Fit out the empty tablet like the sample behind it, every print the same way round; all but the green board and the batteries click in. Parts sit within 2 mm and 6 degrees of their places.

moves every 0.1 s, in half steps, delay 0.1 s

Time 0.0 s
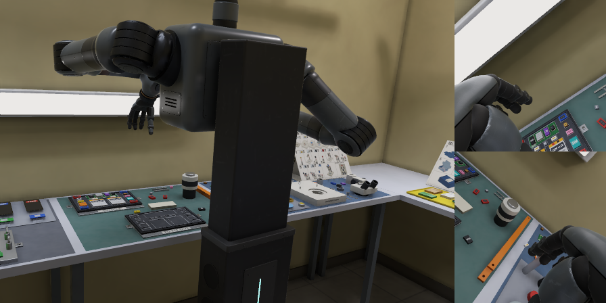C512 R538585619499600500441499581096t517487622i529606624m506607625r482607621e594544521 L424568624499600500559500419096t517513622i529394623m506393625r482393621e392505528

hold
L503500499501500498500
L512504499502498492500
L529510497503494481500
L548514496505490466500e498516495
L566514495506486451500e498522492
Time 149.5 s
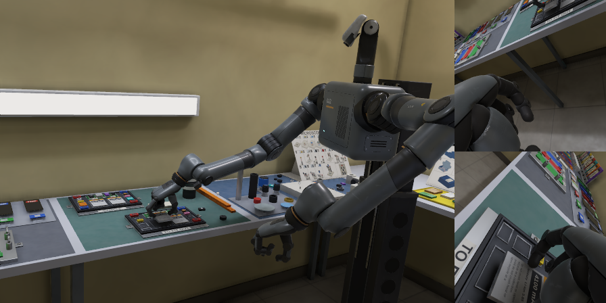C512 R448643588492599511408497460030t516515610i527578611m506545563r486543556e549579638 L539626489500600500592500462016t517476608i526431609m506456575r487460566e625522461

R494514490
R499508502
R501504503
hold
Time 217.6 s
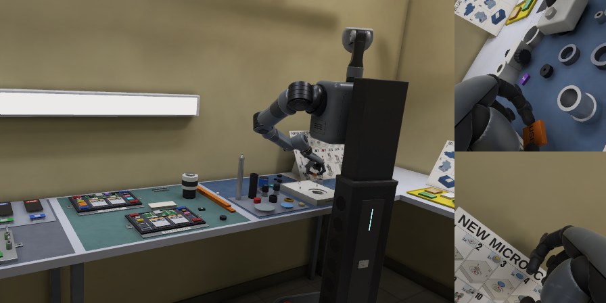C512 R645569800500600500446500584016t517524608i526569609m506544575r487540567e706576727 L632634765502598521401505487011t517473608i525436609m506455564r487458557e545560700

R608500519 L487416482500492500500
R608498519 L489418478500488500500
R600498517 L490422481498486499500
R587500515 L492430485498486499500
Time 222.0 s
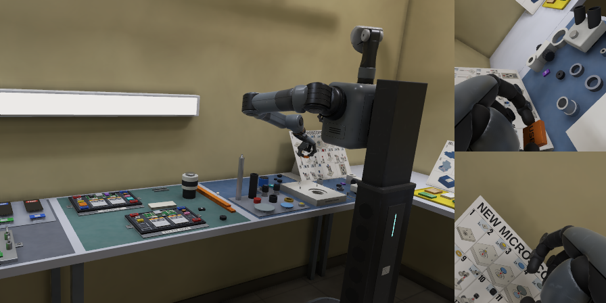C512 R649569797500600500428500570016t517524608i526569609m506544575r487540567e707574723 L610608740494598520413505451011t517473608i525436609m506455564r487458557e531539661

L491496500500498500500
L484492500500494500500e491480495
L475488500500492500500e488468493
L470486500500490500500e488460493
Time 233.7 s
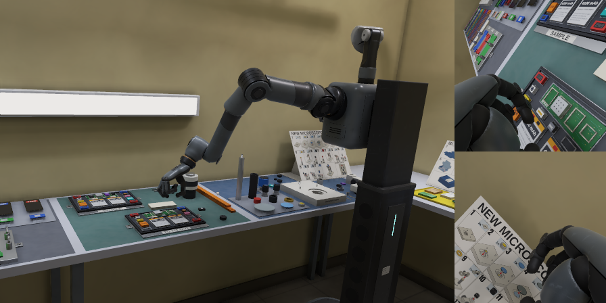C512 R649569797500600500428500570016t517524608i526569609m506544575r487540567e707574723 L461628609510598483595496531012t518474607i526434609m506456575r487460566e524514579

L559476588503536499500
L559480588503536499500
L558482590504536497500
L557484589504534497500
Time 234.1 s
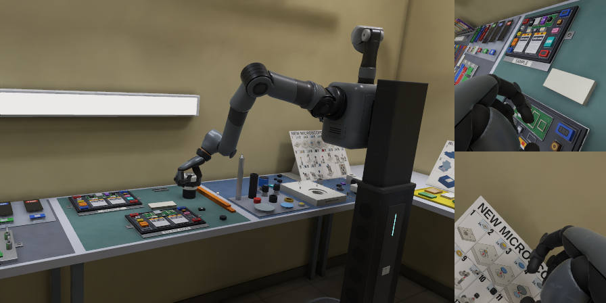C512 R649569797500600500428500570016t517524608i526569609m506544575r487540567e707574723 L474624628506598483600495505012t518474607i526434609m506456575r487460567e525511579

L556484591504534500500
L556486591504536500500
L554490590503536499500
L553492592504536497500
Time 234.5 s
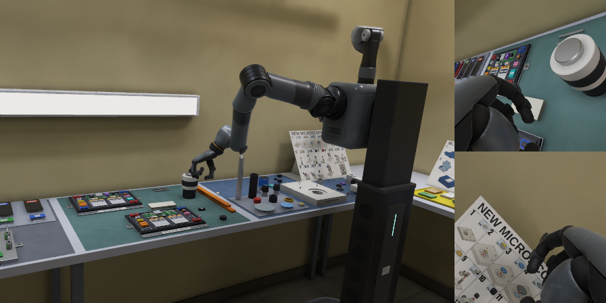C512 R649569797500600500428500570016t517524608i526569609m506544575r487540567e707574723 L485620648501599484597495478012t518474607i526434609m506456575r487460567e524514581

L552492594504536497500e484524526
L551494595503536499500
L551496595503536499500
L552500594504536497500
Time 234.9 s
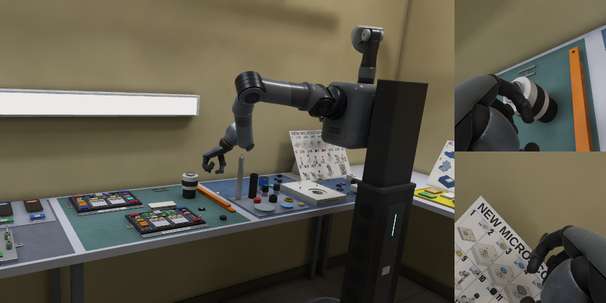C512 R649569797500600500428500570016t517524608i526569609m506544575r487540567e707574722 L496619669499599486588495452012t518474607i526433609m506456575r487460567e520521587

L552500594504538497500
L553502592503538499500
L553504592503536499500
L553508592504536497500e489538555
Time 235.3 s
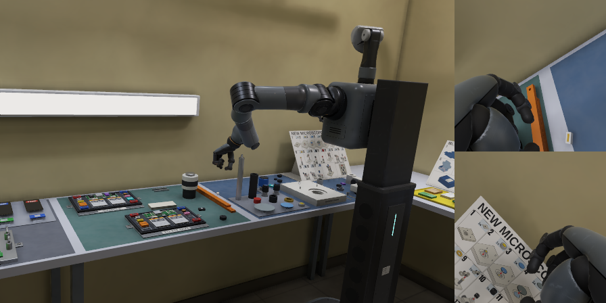C512 R649569797500600500428500570016t517524608i526569609m506544575r487540567e707574722 L507620690496599489571495430012t518474607i526433609m506456575r487460567e516530596

L556508591504536497500e491534559
L559510588504536497500e495534561
L561512585504536497500e498534563
L564514584504536497500e502534564
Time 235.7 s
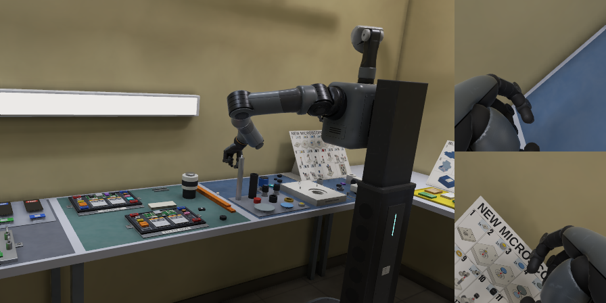C512 R649569797500600500428500570016t517524608i526569609m506544575r487540567e707574722 L520622710495600492549495413012t518474607i526433609m506456575r487460567e515538610

L566516581504534497500e506534565
L568518580504532497500e510532566
L570518576504532497500e514532567
L574522574504532497500e518528569
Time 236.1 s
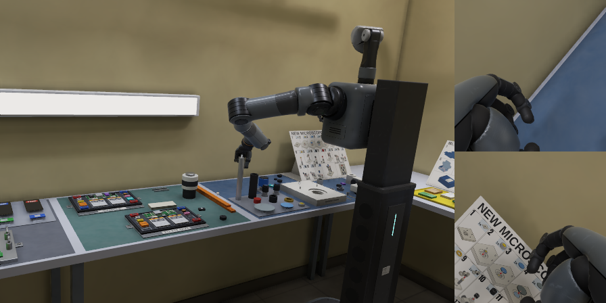C512 R649569797500600500428500570016t517524608i526569609m506544575r487540567e707575723 L535626727496600495525496403012t518474607i526433609m506456575r487460567e517545625

L575522572504532497500
L576522570504530497500
L576524570504528497500
L576528570502528496500
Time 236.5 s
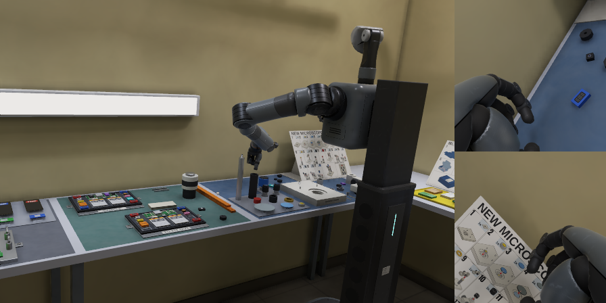C512 R649569797500600500428500570016t517524608i526569609m506544575r487540567e707575723 L551631743497600498503498400012t518474607i526433609m506456575r487460567e523550641

L575528572502526496500e545514576
L572528573502524496500e553510578
L570528574504522497500e561510576
L562528570504518497500
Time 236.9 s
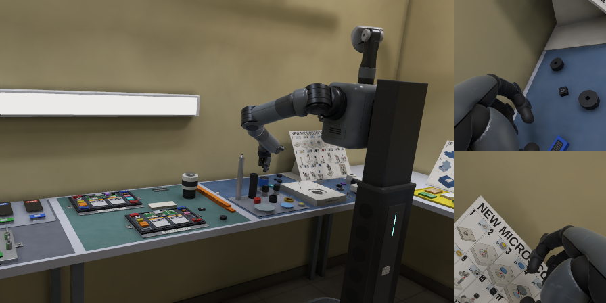C512 R649569797500600500428500570016t517524608i526569609m506544575r487540567e707574723 L567638759499600499484499401012t518474607i526433609m506456575r487460567e534553658

L552524564501514498500
L537518549501512498500
L524512536
L511506517
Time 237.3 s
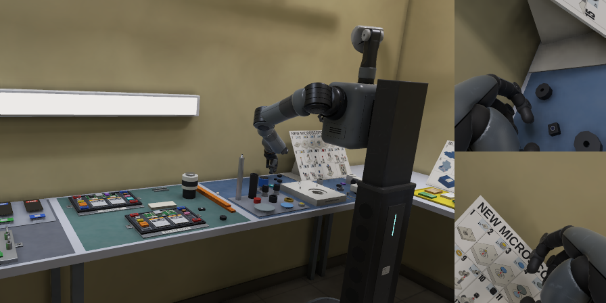C512 R649569797500600500428500570016t517524608i526569609m506544575r487540567e707574722 L575642771500600500475500403012t518474607i526433609m506456575r487460567e547554670

L503502504500502500500
L498500499
hold
L503502499
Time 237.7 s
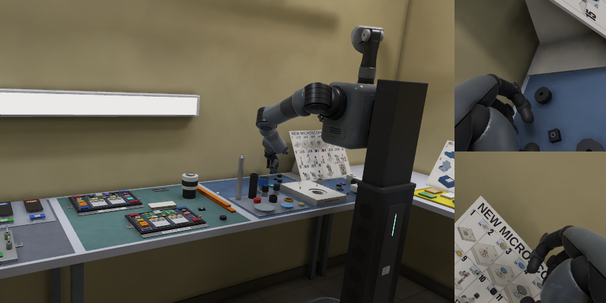C512 R649569797500600500428500570016t517524608i526569609m506544575r487540567e707574722 L576642771500600500474500403012t518474607i526433609m506456575r487460567e548554671

L513516498
L523530494
L516532495502502501500
L505526498
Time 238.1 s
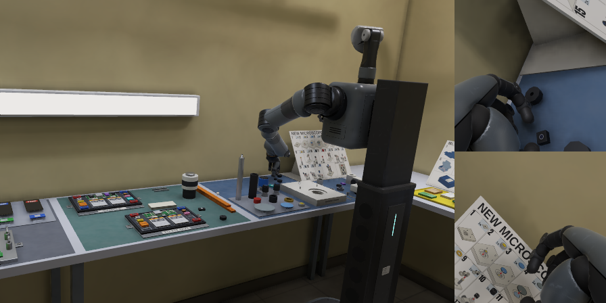C512 R649569797500600500428500570016t517524608i526569609m506544575r487540567e707574723 L579647771500600500474500404012t518474607i526433609m506456575r487460567e552558671

L498518499500500500500
L500512500
L500506500
hold
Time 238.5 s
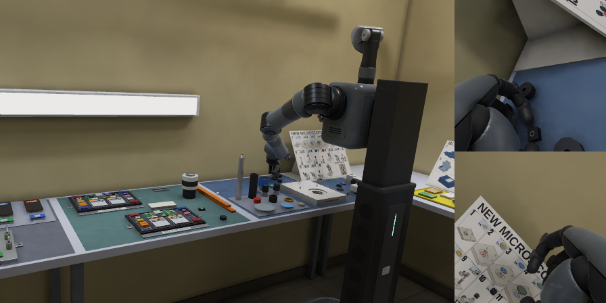C512 R649569797500600500428500570016t517524608i526569609m506544575r487540567e707574723 L579650771500600500474500404012t518474607i526433609m506456575r487460567e554559671

hold
Lt500498500i500502500
Lt500495500i500505500
hold
Li500505500
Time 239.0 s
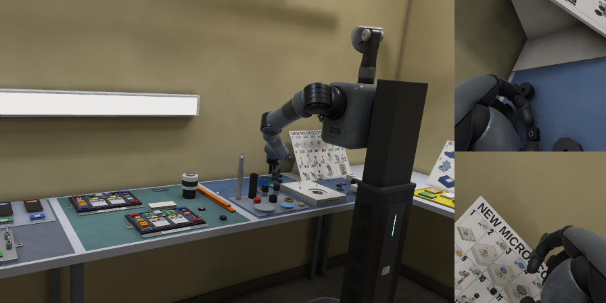C512 R649569797500600500428500570016t517524608i526569609m506544575r487540567e707574722 L579650771500600500474500404007t518470607i525438609m506456575r487460567e554559671

Li500505500
Lt500499500i500505500
Lt500498500i500505500
Lt500502500i500501500
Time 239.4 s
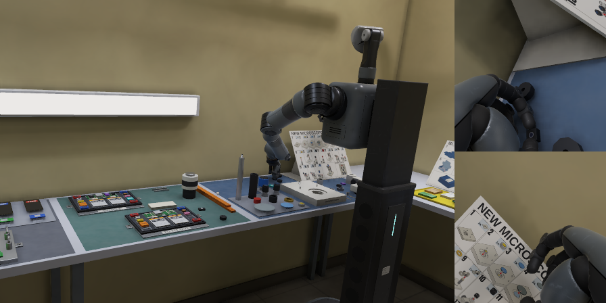C512 R649569797500600500428500570016t517524608i526569609m506544575r487540567e707574722 L579650771500600500474500404003t518469607i525443609m506456575r487460567e554559671

Lt500499499i500502499m500500499r500500499
Lt501496498i500504497m500500497r500500497
Lt501493498i500505497
L500494500m500500497r500500497
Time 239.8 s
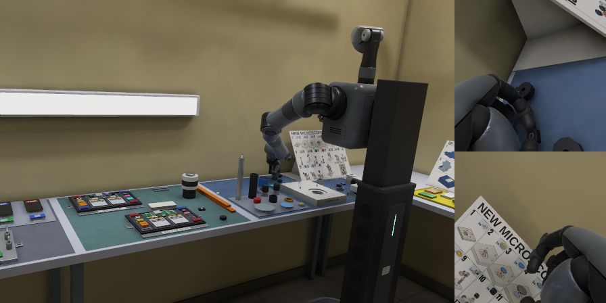C512 R649569797500600500428500570016t517524608i526569609m506544575r487540567e707574722 L579650771500600500474500404002t518469607i525443609m506456572r487460564e554559671

L498486499t501492498i500507497m500500497r500500497
L497476501m500500497r500500497
L495472502m500500497r500500497
L495470502m500500497r500500497e481478501
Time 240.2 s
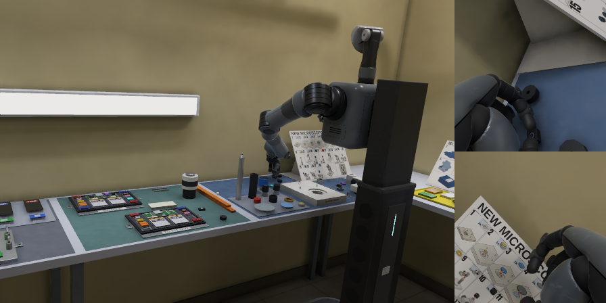C512 R649569797500600500428500570016t517524608i526569609m506544575r487540567e707574722 L579646771500600500474500404002t518468608i525443610m506456569r487460560e551557670

L495472502e482476499
L497482501m500500497r500499498
L498494499
hold
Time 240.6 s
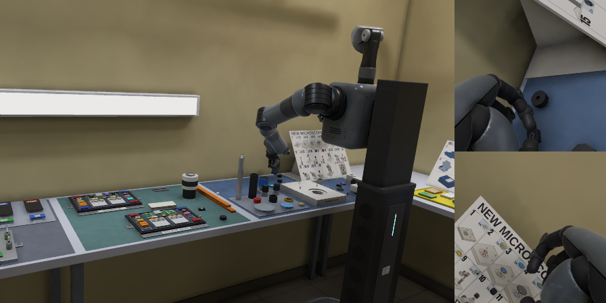C512 R649569797500600500428500570016t517524608i526569609m506544575r487540567e707574723 L578642771500600500474500403002t518468608i525443610m506456565r487459558e548554671

Li499508495m500499498r500499499
L499498497
L486488484500492500500
L468476467500482500500
L446464448500470500500
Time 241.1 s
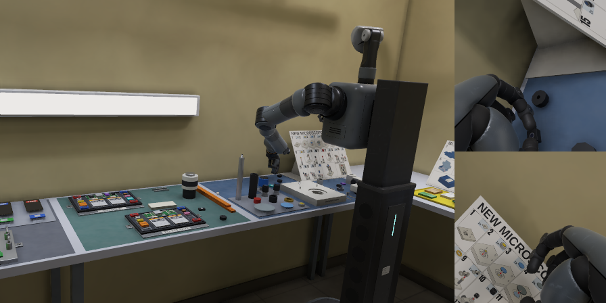C512 R649569797500600500428500570016t517524608i526569609m506544575r487540567e707574723 L576640769500600500478500403002t518468608i525443610m506455563r487458557e543554666

L432458436501464498500
L426458431501462498500
L427462429500462500500
L425468428500462500500e451488426
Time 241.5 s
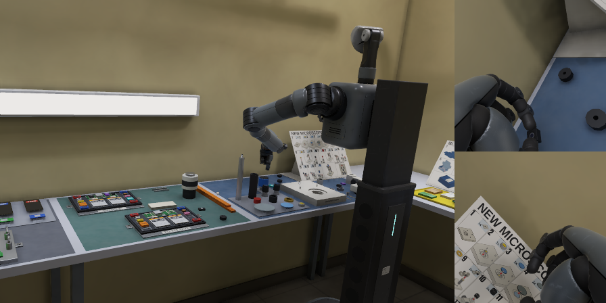C512 R649569797500600500428500570016t517524608i526569609m506544575r487540567e707574723 L562632755500600501504501400002t518468608i525443610m506455563r487458557e528554649

L422472429498462499500e457482427
L422476426498462499500e464484428
L422478424499462502500e469484427
L425482424499462502500e475482428
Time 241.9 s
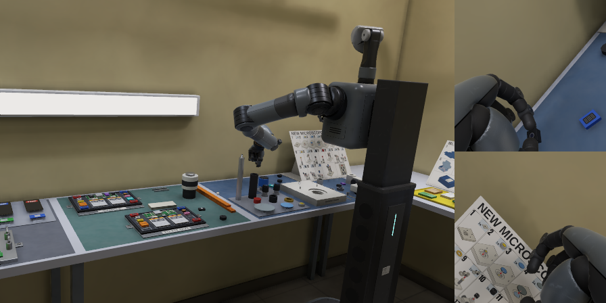C512 R649569797500600500428500570016t517524608i526569609m506544575r487540567e707575723 L545626739500600501532501405002t518468608i525443610m506455563r487458557e520550632

L427482425498462499500e479478430
L430486419498462499500e483478430
L431486418500460500500e487476432
L433488417499462502500e490472434
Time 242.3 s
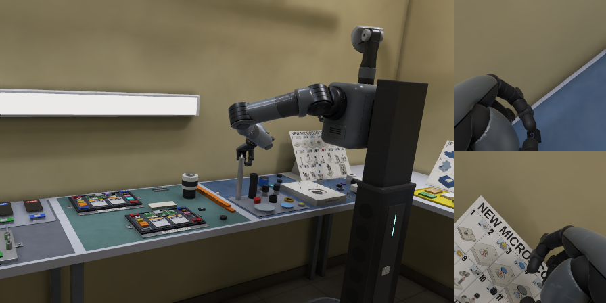C512 R649569797500600500428500570016t517524608i526569609m506544575r487540567e707574723 L530622722500600501558501419002t518468608i525443610m506455563r487458557e516545617

L436490416497462501500e494470435
L442492414498462499500e498468440
L443494415500462500500
L446496414499462502500
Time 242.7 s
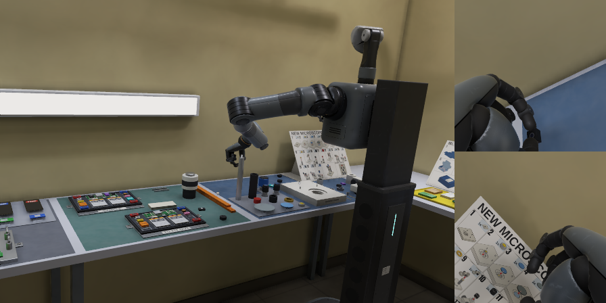C512 R649569797500600500428500570016t517524608i526569609m506544575r487540567e707574722 L516619704500600501579501439002t518468608i525443610m506455563r487458557e516539603

L446498414499462502500
L447500417500462500500
L450502419500462500500
L450504419498462499500
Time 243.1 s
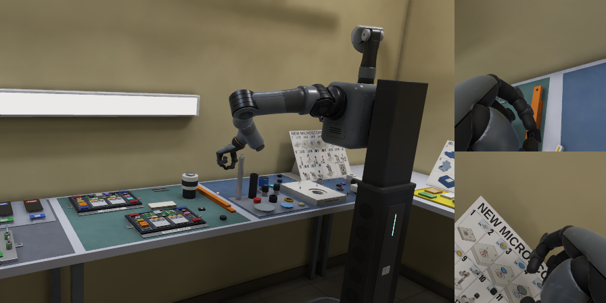C512 R649569797500600500428500570016t517524608i526569609m506544575r487540567e707574722 L505619685499600501593501464002t518468608i525443610m506455563r487458557e518532592

L451508422498462499500
L452510424499462502500e507470479
L454512425499462502500
L455512428500462500500
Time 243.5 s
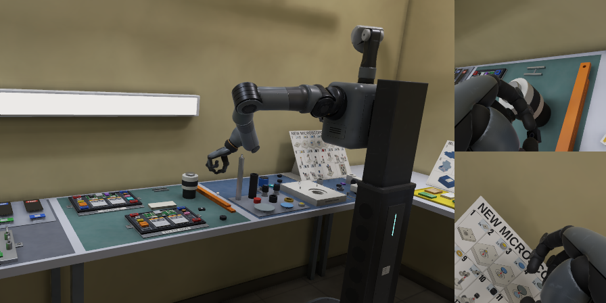C512 R649569797500600500428500570016t517524608i526569609m506544575r487540567e707574723 L494621668499600500600501492002t518468608i525443610m506455563r487458557e520525587

L456516426498462499500
L454516430499462502500
L454518430500462500500
L453520432500462500500
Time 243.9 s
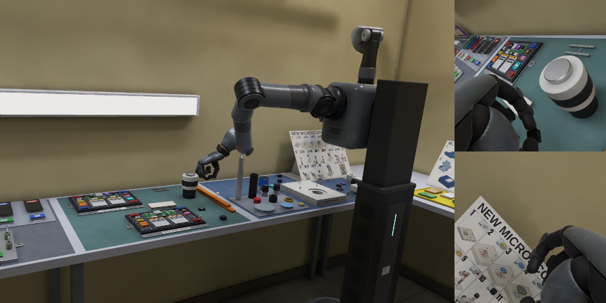C512 R649569797500600500428500570016t517524608i526569609m506544575r487540567e707574723 L485625652499600500598501521002t518468608i525443610m506455563r487458557e521523584

L454524433498462499500
L453528432498462499500
L451530431499462502500
L449534430499462502500
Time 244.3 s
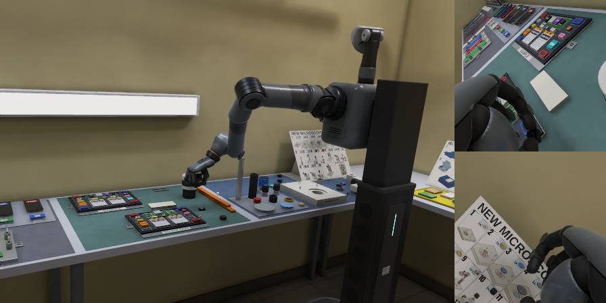C512 R649569797500600500428500570016t517524608i526569609m506544575r487540567e707574723 L474630637499600499588501548002t518468608i525443610m506455563r487458557e521524583

L449538430500462500500
L451540435500466500500
L454540441500470500500
L465536456500478500500e494528515
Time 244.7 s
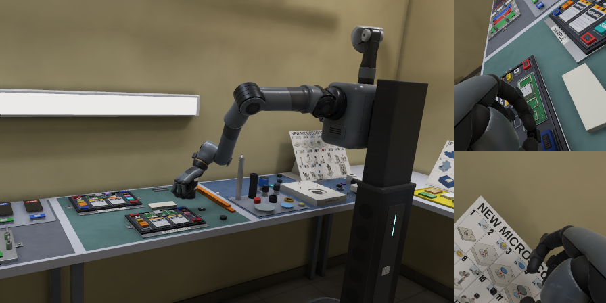C512 R649569797500600500428500570016t517524608i526569609m506544575r487540567e707574723 L464638622499600499572501569002t518468608i525443610m506455563r487458557e521530585

L475526471499488502500
L487512486499494502500
L497504494
hold
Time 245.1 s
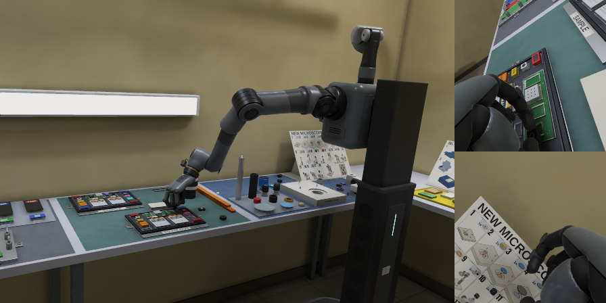C512 R649569797500600500428500570016t517524608i526569609m506544575r487540567e707574723 L459643616499600499565501576002t518468608i525443610m506455563r487458557e520533586

hold
L490508493499502497500
L482514483499504497500
L485514485
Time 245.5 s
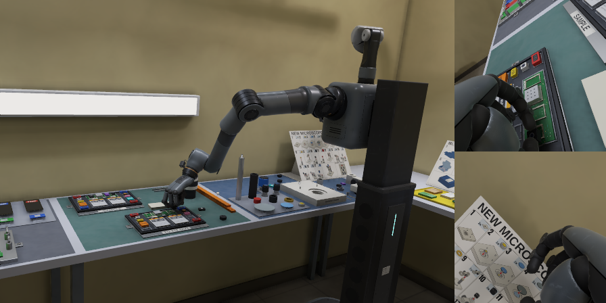C512 R649569797500600500428500570016t517524608i526569609m506544575r487540567e707574722 L457645615501600498567501575002t518468608i525443610m506455563r487458557e520535587

L495510493500502500500
L499508497
hold
L500504500
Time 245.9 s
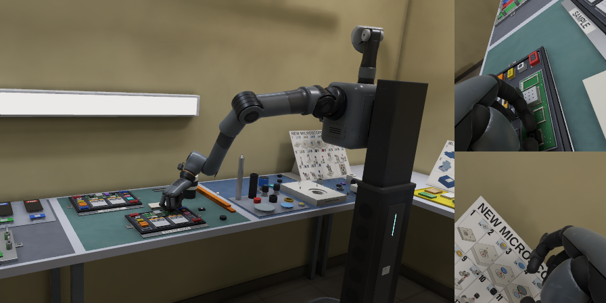C512 R649569797500600500428500570016t517524608i526569609m506544575r487540567e707574723 L456646613500600498567501574002t517468608i525444609m506455563r487458557e520536587

hold
hold
L502504501500506500500
L502502501500512500500
L502504501500510500500
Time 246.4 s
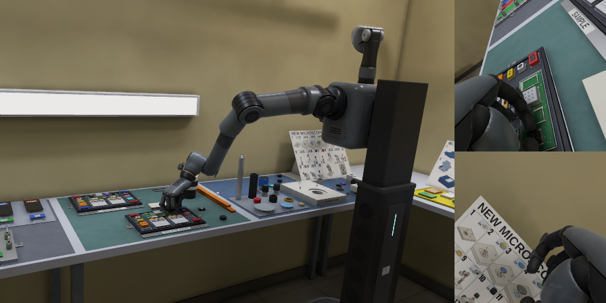C512 R649569797500600500428500570016t517524608i526569609m506544575r487540567e707574722 L456646614500600498569501572002t517468608i525443609m506455563r487458557e520535586

hold
hold
L500504500
hold
hold
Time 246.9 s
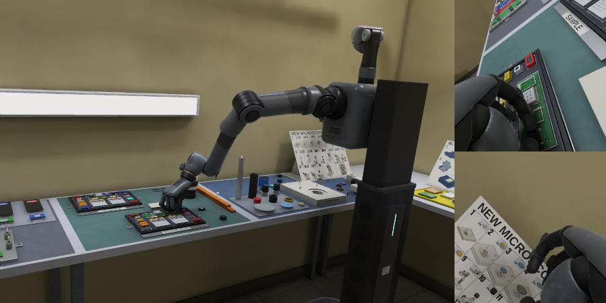C512 R649569797500600500428500570016t517524608i526569609m506544575r487540567e707574723 L456646614500600498572501570002t517468608i525443609m506455563r487458557e520535586

Lt500496499i499504498
Lt500501500i500501500
Li500499500
Lt500502500i500498500
Lt500503500i500497500
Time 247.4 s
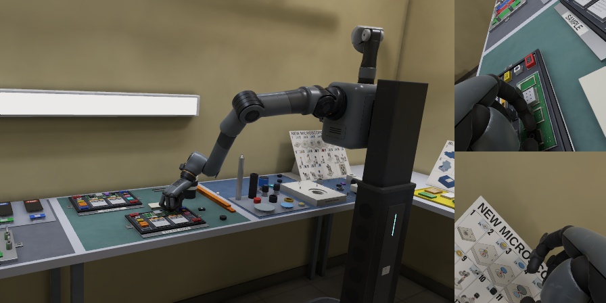C512 R649569797500600500428500570016t517524608i526569609m506544575r487540567e707574723 L456647614500600498572501570003t517469608i525443609m506455563r487458557e520535586

Lt500503500i500497500
Lt500503500i500496500m500500501
Lt500501500i500496500m500501505r500501505
Lt500499500m500500506
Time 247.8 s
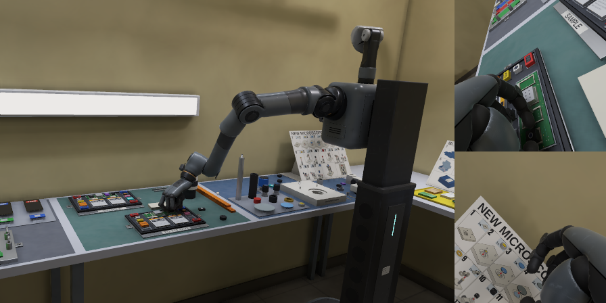C512 R649569797500600500428500570016t517524608i526569609m506544575r487540567e707574723 L456647614500600498572501570009t517472607i525439609m506455564r487458557e520535586

Lm500500506r500501505
Lm500500506r500501505
Lr500501504
Lm500501503r500500503
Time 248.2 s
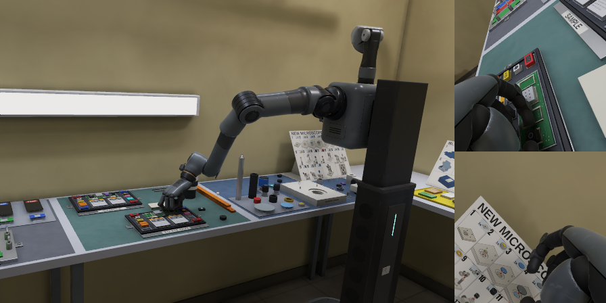C512 R649569797500600500428500570016t517524608i526569609m506544575r487540567e707574723 L456647614500600498572501570008t517471608i525437609m506456572r487460564e520535586

L504492502500502500500m500501502
L505480507500506500500r500500501
L513466518498512499500
L522456535498520499500
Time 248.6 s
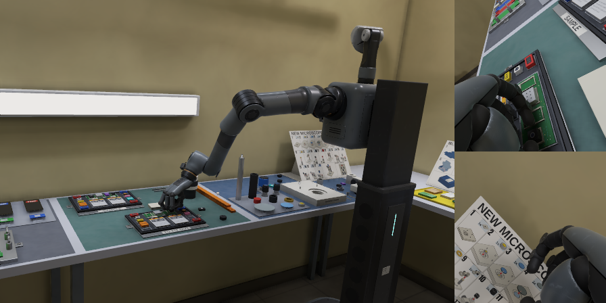C512 R649569797500600500428500570016t517524608i526569609m506544575r487540567e707574723 L457644615500600498574501568008t517471608i525437609m506457575r487460566e521532585

L529448547498528499500t500506500i500494500
L534446555498534499500t500509501i501491500
L538448561498536499500
L538454564498538499500t500504500
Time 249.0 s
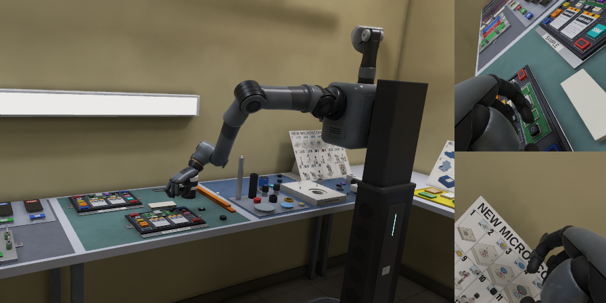C512 R649569797500600500428500570016t517524608i526569609m506544575r487540567e707574723 L464633625500600497587502550018t517477608i526430609m506457575r487460567e522523582

L540456565498538499500
L540460565498538499500
L540464565498538499500
L540466565497536501500
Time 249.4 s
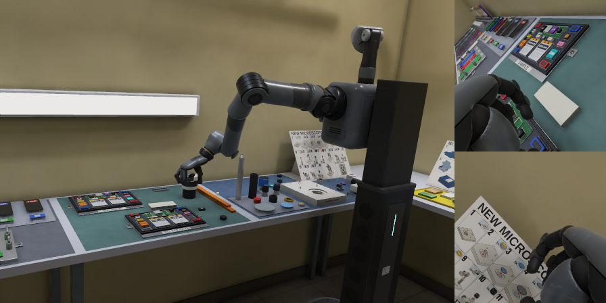C512 R649569797500600500428500570016t517524608i526569609m506544575r487540567e707574723 L472624640499600495597502523021t517480608i526428609m506457575r487460567e523518582

L542468566497536501500
L542470566498538499500
L542474566498538499500
L544478567500536500500
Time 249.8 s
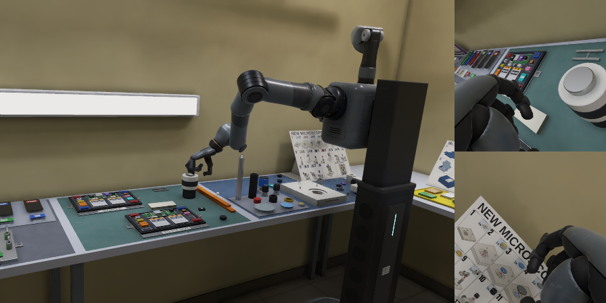C512 R649569797500600500428500570016t517524608i526569609m506544575r487540567e707574723 L481617654497600494600502495021t517480608i526428609m506457575r487460567e522518582

L545482569499536502500
L547488568497538501500e491514518
L549494569497538501500
L550498572499538502500
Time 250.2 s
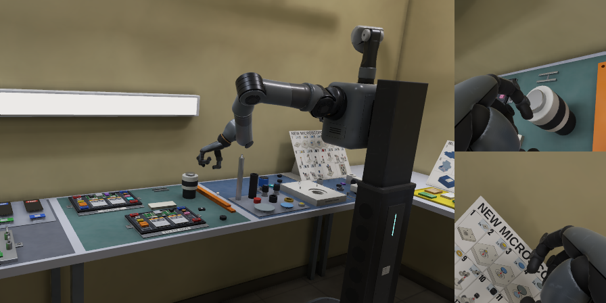C512 R649569797500600500428500570016t517524608i526569609m506544575r487540567e707574723 L491613669494600493594503467021t517480608i526428609m506457575r487460567e520521586

L553504571499536502500
L554508572497536501500
L557512571497538501500
L559516572499538502500
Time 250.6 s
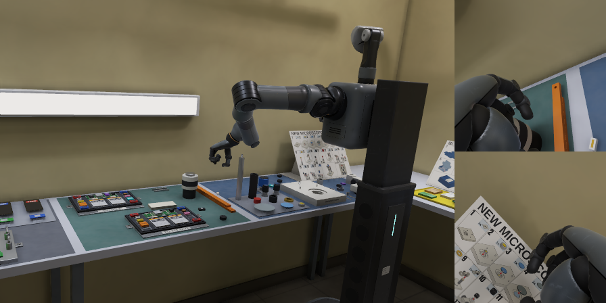C512 R649569797500600500428500570016t517524608i526569609m506544575r487540567e707574723 L502614685491599493582503442021t517480608i526428609m506457575r487460567e518530592

L563520572499536502500e492544545
L567520574499536502500e493542551
L568520573499538502500e497542553
L571522570499538502500e499540552
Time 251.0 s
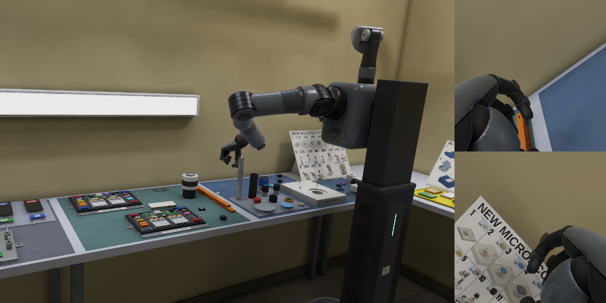C512 R649569797500600500428500570016t517524608i526569609m506544575r487540567e707574722 L516619701488599495562503422021t517480608i526428609m506457575r487460567e516540603

L572518568501536503500e502536556
L577514568501538503500
L577510568501538503500
L576508566499536502500
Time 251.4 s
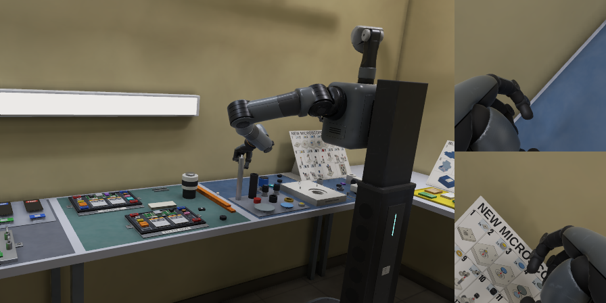C512 R649569797500600500428500570016t517524608i526569609m506544575r487540567e707574723 L532622717485599498538504407021t517480608i526428609m506457575r487460567e517547616

L578508562499536502500
L578510558501538503500e514516559
L577512555501538503500e514512558
L574516549501536503500e517512557
